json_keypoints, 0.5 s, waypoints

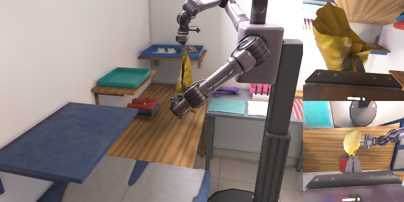R 447 -196 1268, 0 0 -100, -5 100 0, 2. L 438 -177 1001, -1 -100 0, 100 -1 0, 13. Base. Camera 166 1374 1624, 28 -88 -39, -96 -29 -3
{"right": {"points": [447.1, -196.2, 1388.5, 447.9, -207.2, 1268.5, 446.8, -185.4, 1268.5]}, "left": {"points": [438.9, -57.4, 1000.2, 454.6, -177.6, 1000.7, 421.1, -177.3, 1000.8]}, "base": [0.0, 0.0, 0.000]}

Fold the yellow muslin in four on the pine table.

{"right": {"points": [447.1, -196.1, 1388.5, 447.9, -206.3, 1268.5, 446.9, -186.3, 1268.5]}, "left": {"points": [442.6, -58.4, 1000.7, 457.4, -178.5, 1001.2, 425.5, -178.2, 1001.1]}, "base": [-0.2, 0.2, 0.000]}
